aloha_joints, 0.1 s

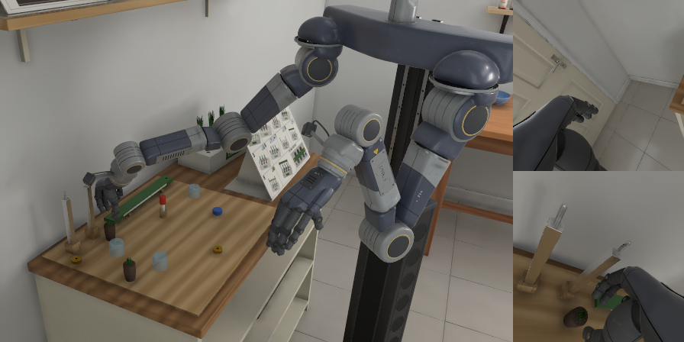R joints 32 49 -42 42 -6 -76 82, 589 -468 102, -1 0 -100, 15 -99 0, 40, tips 15 19 125, 24 75 126, 6 74 126, -10 40 66, -21 39 60. L joints -13 26 1 126 -8 -115 5, 429 146 324, 0 0 -100, -100 0 0, 96, tips 15 12 123, 21 -106 124, 4 -106 125, -13 -107 122, -28 -104 102. Torso joints 775. Base. Camera 959 704 835, -54 -71 -45, -81 58 5
[-0.228, 0.457, 0.025, 2.199, -0.147, -2.014, 0.095, 1.00, 0.015, 0.012, 0.123, 0.021, -0.106, 0.124, 0.004, -0.106, 0.125, -0.013, -0.107, 0.122, -0.028, -0.104, 0.102, 0.566, 0.858, -0.739, 0.728, -0.107, -1.335, 1.437, 0.42, 0.015, 0.019, 0.125, 0.024, 0.075, 0.126, 0.006, 0.074, 0.126, -0.010, 0.040, 0.066, -0.021, 0.039, 0.060, 0.775, 0.000, 0.000, 0.000]

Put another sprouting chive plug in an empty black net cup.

[-0.230, 0.458, 0.023, 2.201, -0.149, -2.018, 0.097, 1.00, 0.015, 0.012, 0.123, 0.021, -0.106, 0.124, 0.004, -0.106, 0.125, -0.013, -0.107, 0.122, -0.028, -0.104, 0.102, 0.559, 0.861, -0.737, 0.716, -0.107, -1.315, 1.438, 0.42, 0.015, 0.019, 0.125, 0.024, 0.075, 0.126, 0.006, 0.074, 0.126, -0.010, 0.040, 0.065, -0.021, 0.039, 0.060, 0.775, 0.000, 0.000, 0.000]
